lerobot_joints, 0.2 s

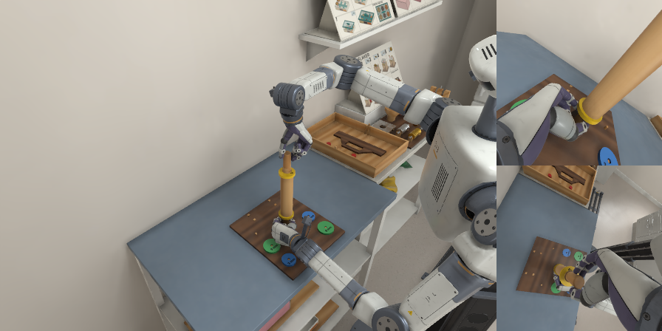R joints 103 34 -90 94 107 -106 -151, 528 -148 363, 37 24 -90, -76 -49 -44, 28, tips 15 25 124, 24 68 125, 6 68 125, -10 40 66, -22 39 60. L joints 26 13 -57 78 54 -12 49, 531 -139 67, -6 -92 -38, -100 7 0, 11, tips 15 -27 124, 16 -61 125, 7 -45 63, -10 -42 56, -22 -41 51. Torso joints 857. Base. Camera 480 733 1009, 16 -77 -61, -99 -16 -5
{"right_j1.pos": 103.4, "right_j2.pos": 34.0, "right_j3.pos": -90.4, "right_j4.pos": 94.2, "right_j5.pos": 106.9, "right_j6.pos": -105.9, "right_j7.pos": -150.9, "right_grip.pos": 29, "right_thumb_x.pos": 15.1, "right_thumb_y.pos": 25.4, "right_thumb_z.pos": 124.3, "right_index_x.pos": 24.2, "right_index_y.pos": 68.0, "right_index_z.pos": 125.2, "right_middle_x.pos": 6.4, "right_middle_y.pos": 68.0, "right_middle_z.pos": 125.2, "right_ring_x.pos": -9.8, "right_ring_y.pos": 39.7, "right_ring_z.pos": 66.4, "right_little_x.pos": -21.7, "right_little_y.pos": 39.3, "right_little_z.pos": 59.9, "left_j1.pos": 25.7, "left_j2.pos": 13.2, "left_j3.pos": -56.7, "left_j4.pos": 78.3, "left_j5.pos": 54.3, "left_j6.pos": -12.3, "left_j7.pos": 49.3, "left_grip.pos": 11, "left_thumb_x.pos": 15.4, "left_thumb_y.pos": -26.9, "left_thumb_z.pos": 123.9, "left_index_x.pos": 15.5, "left_index_y.pos": -60.6, "left_index_z.pos": 125.1, "left_middle_x.pos": 6.7, "left_middle_y.pos": -44.9, "left_middle_z.pos": 63.1, "left_ring_x.pos": -10.0, "left_ring_y.pos": -42.4, "left_ring_z.pos": 56.1, "left_little_x.pos": -21.6, "left_little_y.pos": -41.5, "left_little_z.pos": 51.3, "t1.pos": 856.9, "forward.pos": 0.0, "left.pos": 0.0, "turn_left.pos": 0.0}

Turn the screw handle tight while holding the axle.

{"right_j1.pos": 103.4, "right_j2.pos": 34.1, "right_j3.pos": -90.4, "right_j4.pos": 94.3, "right_j5.pos": 106.9, "right_j6.pos": -105.9, "right_j7.pos": -150.9, "right_grip.pos": 10, "right_thumb_x.pos": 17.1, "right_thumb_y.pos": 45.6, "right_thumb_z.pos": 118.4, "right_index_x.pos": 22.1, "right_index_y.pos": 57.7, "right_index_z.pos": 122.3, "right_middle_x.pos": 5.4, "right_middle_y.pos": 58.8, "right_middle_z.pos": 121.3, "right_ring_x.pos": -9.8, "right_ring_y.pos": 39.7, "right_ring_z.pos": 64.4, "right_little_x.pos": -20.7, "right_little_y.pos": 39.3, "right_little_z.pos": 57.9, "left_j1.pos": 25.7, "left_j2.pos": 13.1, "left_j3.pos": -56.6, "left_j4.pos": 78.3, "left_j5.pos": 54.2, "left_j6.pos": -12.3, "left_j7.pos": 49.3, "left_grip.pos": 0, "left_thumb_x.pos": 20.7, "left_thumb_y.pos": -63.0, "left_thumb_z.pos": 108.8, "left_index_x.pos": 22.6, "left_index_y.pos": -27.5, "left_index_z.pos": 108.1, "left_middle_x.pos": 6.6, "left_middle_y.pos": -44.9, "left_middle_z.pos": 63.0, "left_ring_x.pos": -10.1, "left_ring_y.pos": -42.6, "left_ring_z.pos": 55.7, "left_little_x.pos": -21.1, "left_little_y.pos": -41.5, "left_little_z.pos": 51.3, "t1.pos": 856.9, "forward.pos": 0.0, "left.pos": 0.1, "turn_left.pos": 0.0}
